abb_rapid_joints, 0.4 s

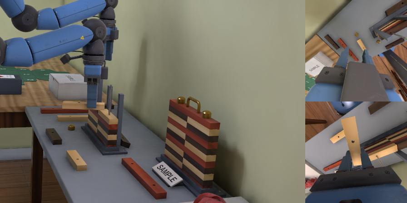R joints -13 4 103 -2 -107 30, 453 -136 173, 2 -2 -100, 29 96 -1, 29. L joints 3 29 83 0 -112 -47, 597 239 258, 1 0 -100, -70 -72 0, 44. Torso joints 831. Base. Camera 85 -1489 520, 38 90 -23, 93 -37 9
T_ROB_R: MoveAbsJ [-12.9,4.3,103.3,-1.6,-106.6,29.6], vmax, fine, tool0;
T_ROB_R: g_MoveTo 29.0;
T_ROB_L: MoveAbsJ [2.6,29.0,83.3,0.0,-112.0,-46.8], vmax, fine, tool0;
T_ROB_L: g_MoveTo 44.1;
Set_torso [830.9];
Set_base [0.0,0.0,0.0];

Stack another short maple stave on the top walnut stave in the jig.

T_ROB_R: MoveAbsJ [-22.2,10.5,101.4,-1.7,-111.1,68.3], vmax, fine, tool0;
T_ROB_R: g_MoveTo 0.0;
T_ROB_L: MoveAbsJ [10.8,36.3,72.2,0.0,-108.4,-36.5], vmax, fine, tool0;
Set_base [0.2,0.0,0.0];
